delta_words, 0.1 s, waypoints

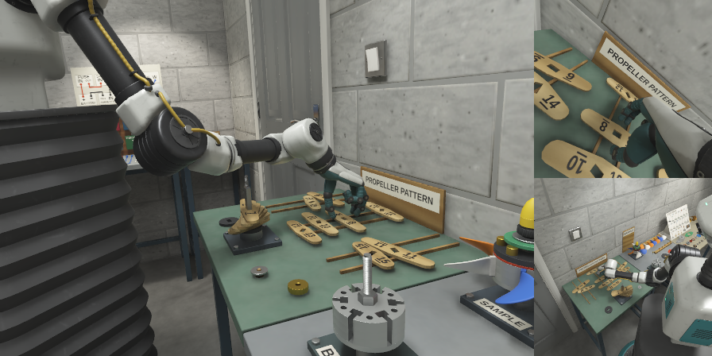R 170 291 834, 0 100 0, 95 0 32, 46, tips 15 17 124, 24 78 126, 6 77 125, -10 40 66, -21 40 59. Base. Camera 322, -2 22 97, 100 7 0

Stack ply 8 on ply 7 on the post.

R down 10 near 1 tipaway 0 close 1t500501500m500500500r500500499l500500500 B500500500
